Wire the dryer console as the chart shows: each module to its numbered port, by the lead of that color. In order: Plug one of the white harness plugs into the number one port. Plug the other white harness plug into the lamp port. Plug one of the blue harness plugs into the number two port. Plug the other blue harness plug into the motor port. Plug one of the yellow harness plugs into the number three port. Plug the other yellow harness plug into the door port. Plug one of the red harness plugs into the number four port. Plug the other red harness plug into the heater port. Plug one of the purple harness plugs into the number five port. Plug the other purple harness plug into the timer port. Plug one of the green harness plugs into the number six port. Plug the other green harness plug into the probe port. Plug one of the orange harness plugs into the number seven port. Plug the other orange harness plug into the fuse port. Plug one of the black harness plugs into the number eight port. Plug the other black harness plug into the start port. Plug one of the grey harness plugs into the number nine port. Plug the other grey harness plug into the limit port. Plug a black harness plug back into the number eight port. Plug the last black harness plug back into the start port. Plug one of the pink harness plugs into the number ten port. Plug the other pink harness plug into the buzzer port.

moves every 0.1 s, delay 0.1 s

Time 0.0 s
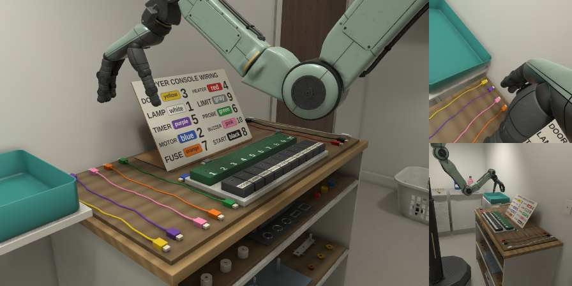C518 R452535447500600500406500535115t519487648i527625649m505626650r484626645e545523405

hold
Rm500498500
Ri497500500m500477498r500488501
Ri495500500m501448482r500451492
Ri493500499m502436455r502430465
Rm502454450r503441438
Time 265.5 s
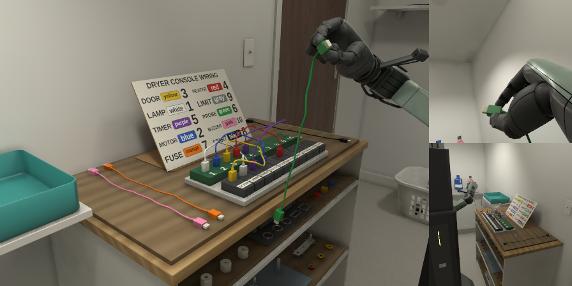C518 R551507417439510421444424534002t520541648i521572650m509553576r487551568e659561402

R499500500
hold
R500500500 B498500500
B490500499
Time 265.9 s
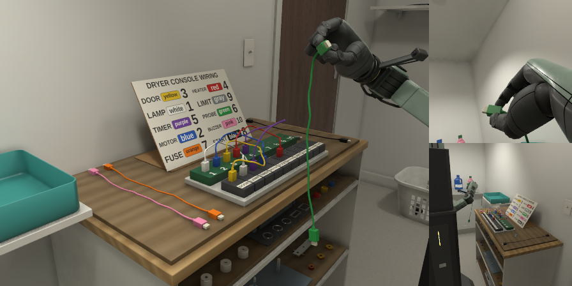C518 R551507417439511421443425533002t520541648i521572650m509553576r487551568e659561403

B478500498
B465500496
B456500495
B451500494
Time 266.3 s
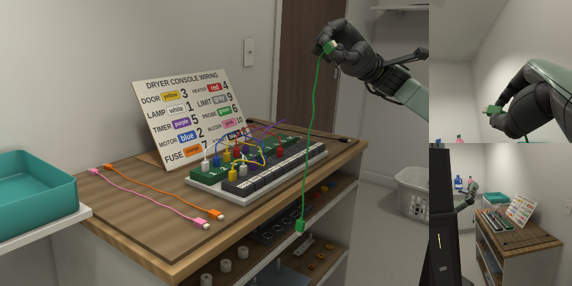C518 R557507426439511421443425533002t520541648i521572650m509553576r487551568e664561410

B451500494
B455500495
B463500496
B474500497
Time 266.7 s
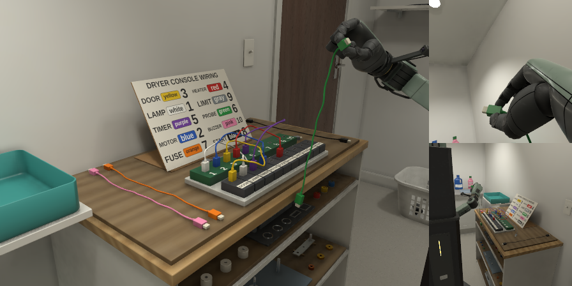C518 R570506445438511422444425534002t520541648i521572650m509553576r487551568e676561427

B488500499
hold
hold
B500500500
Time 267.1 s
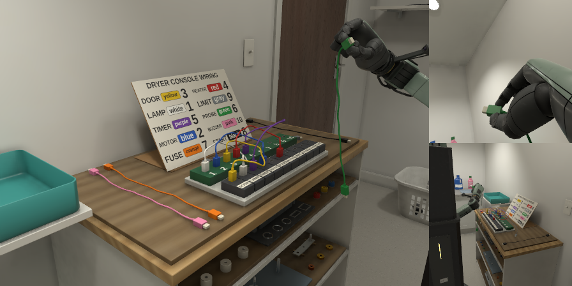C518 R573507449438511423444425535002t520541648i521572650m509553576r487551568e681561432

R501500502
R502503504500502497500
R500507503501506494500
R499514503503510489500
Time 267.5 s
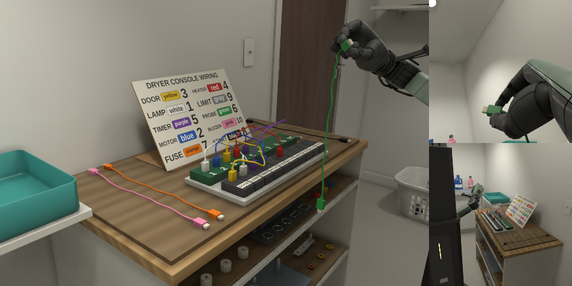C518 R573508450436513424443426536002t520541648i521572650m509553576r487551568e681561432

R499520506504513485500
R499524509504515483500
R498526511504517482500
R494526514507516485500
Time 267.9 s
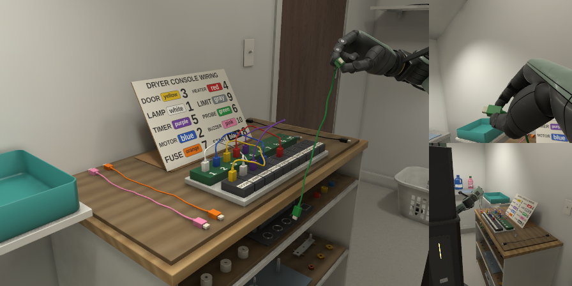C518 R572518454427533440435438545002t520541648i521572650m509553576r487551568e687560426

R489525518512513488500
R482523523519510490500
R476519528525506493500
R472516531528503495500
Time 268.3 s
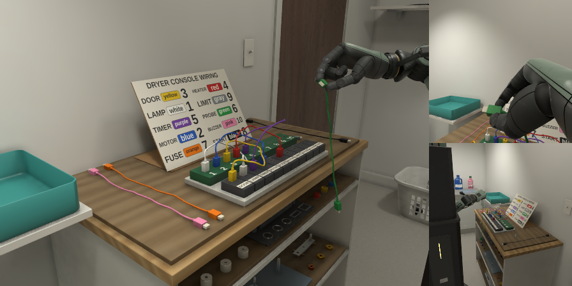C518 R566530464426556463433439543002t520541648i521572650m509553576r487551568e688560427

R470515532530501495500
R469516532530499494500
R468516532530499493500
R469517532530498492500
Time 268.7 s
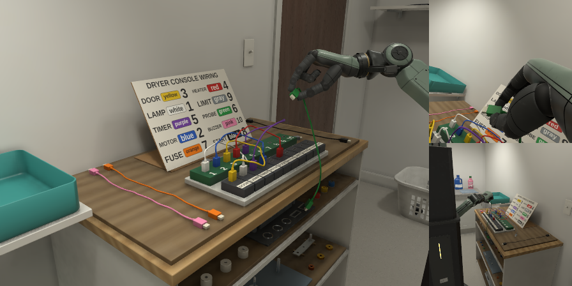C518 R552538479431572492428432514002t520541648i521572650m509553576r487551568e675562438

R470518530530497492500
R473519525530495492500
R479521519529493492500
R484523514528491492500
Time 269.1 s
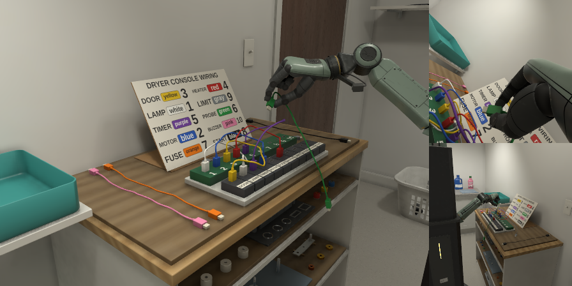C518 R540546493439576523420443480002t520541648i521572650m509553576r487551568e661561447

R488525509528489493500t505531487m500501499r500501499
R491526506527488493500
R492527505526488493500
R492527505524488493500
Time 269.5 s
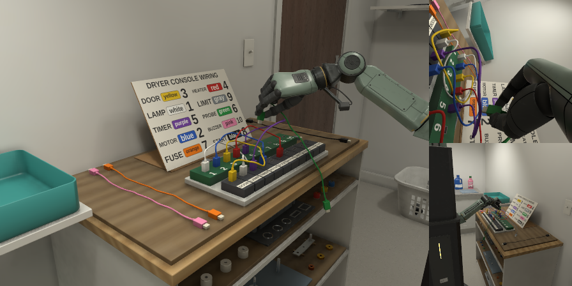C518 R535557498442569544422467447003t520541648i521572650m509554575r487552567e657560450

R493527506519489494500
R494526506513492494500
R495525505507495495500
R496521503502498495500t503532487i506468486
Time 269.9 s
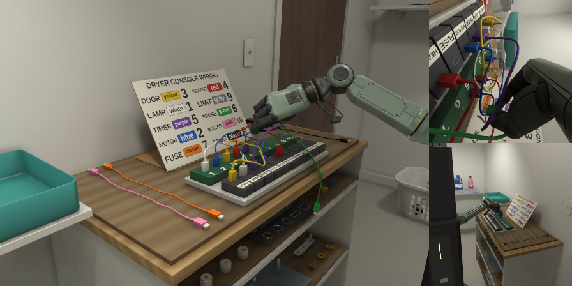C518 R532569501441561552428490431003t520541648i521572650m509554575r487552567e655560451

R498517502499500496500
R499511501
R499506500499500499500
R500503500
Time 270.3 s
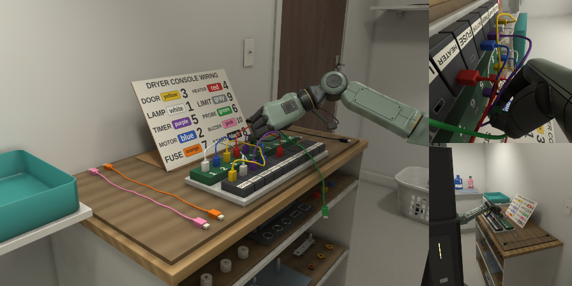C518 R531576502443564552429493430002t520542648i521572650m509554575r487552567e653559452

Rt504532487i506467485
hold
hold
hold
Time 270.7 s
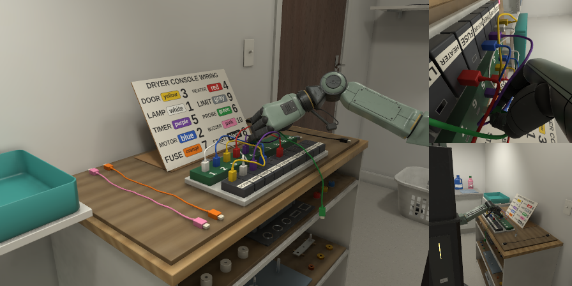C518 R531576502444565551429493430002t520542648i521572650m509554575r487552567e653559452

hold
hold
hold
hold
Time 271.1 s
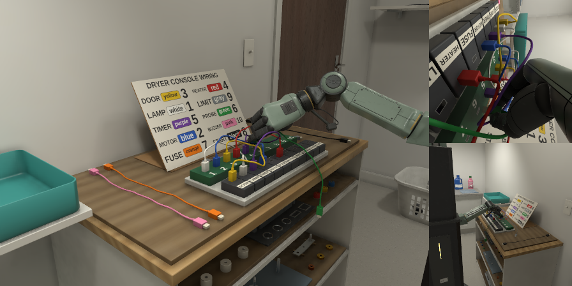C518 R531576502444565551429493430002t520542648i521572650m509554575r487552567e653559452

hold
hold
hold
hold
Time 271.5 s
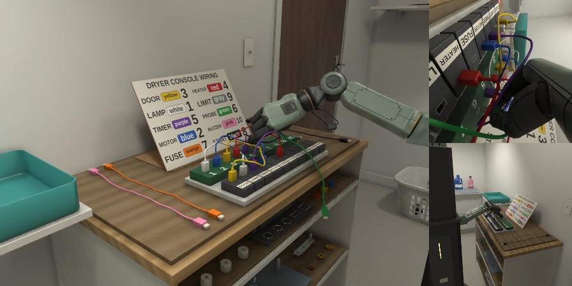C518 R531576502444565551429493430002t520542648i521572650m509554575r487552567e653559452

hold
hold
hold
hold
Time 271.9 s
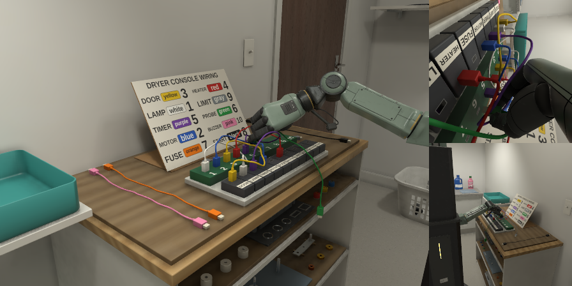C518 R531576502444565551429493430002t520542648i521572650m509554575r487552567e653559452

hold
hold
hold
hold
